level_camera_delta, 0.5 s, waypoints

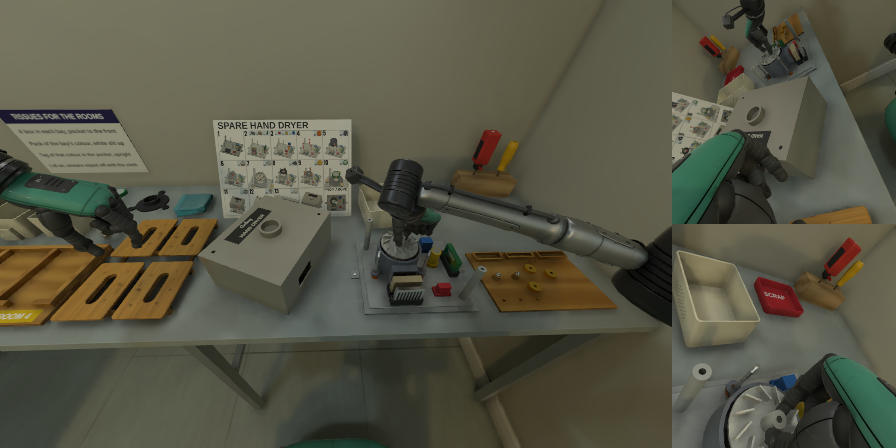R 156 367 366, 1 100 2, 68 -2 73, 4, tips 16 34 124, 16 60 125, 7 45 63, -10 43 56, -22 42 51. L -378 285 264, 1 100 -1, -95 0 -30, 26, tips 15 -19 124, 15 -75 125, 7 -43 74, -10 -40 66, -21 -39 59. Base. Camera 480, 0 66 75, 100 0 0

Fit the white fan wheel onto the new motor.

R500505499500500500496t500509497i501490497m500500500r500500500l500500500 L500500500500500500501t500500500i500500500m500500499r500500499l500500499 B500500500
